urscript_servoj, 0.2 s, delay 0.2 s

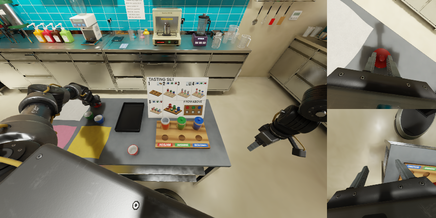R joints 103 43 -116 111 -71 3 117, 485 -310 193, 0 0 -100, -63 77 0, 76. L joints 65 58 -107 40 -29 2 126, 547 767 26, 37 32 -87, 67 -75 1, 30. Torso joints 891. Base. Head 20 49. Camera 124 27 705, 62 23 -75, 34 -94 0
servoj([1.8015, 0.7493, -2.0173, 1.9431, -1.2393, 0.0541, 2.0485]) # right
rq_move(78) # right
servoj([1.1349, 1.0170, -1.8624, 0.6970, -0.5030, 0.0387, 2.2042]) # left
rq_move(186) # left
set_torso([0.891])
set_base([0.000, 0.000, 0.0000])
set_head([0.3494, 0.8513])

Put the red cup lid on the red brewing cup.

servoj([1.1339, 1.0147, -1.8625, 0.6921, -0.5028, 0.0415, 2.2038]) # left
rq_move(197) # left
